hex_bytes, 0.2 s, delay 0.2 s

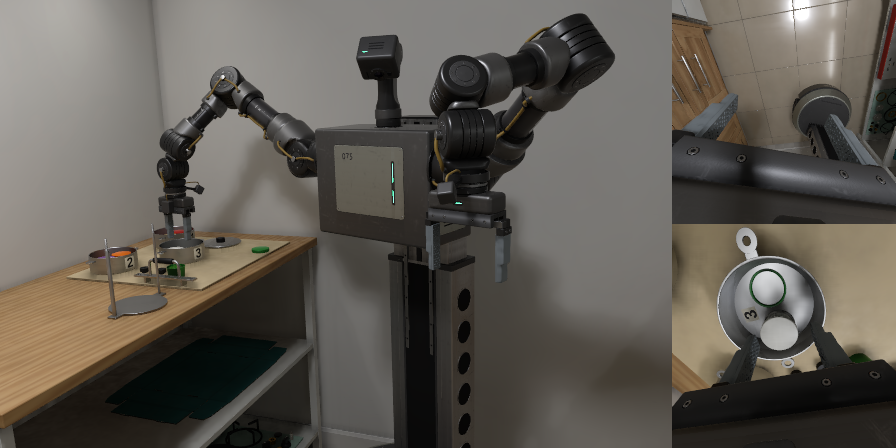R -505 427 1946, -1 100 0, 83 0 -56, 65. L 192 286 975, 0 100 0, -73 0 69, 110. Base. Camera 1368, -1 21 98, 100 4 0

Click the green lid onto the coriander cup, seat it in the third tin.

9CF9508148057FE82863A800800800800800800000800800800
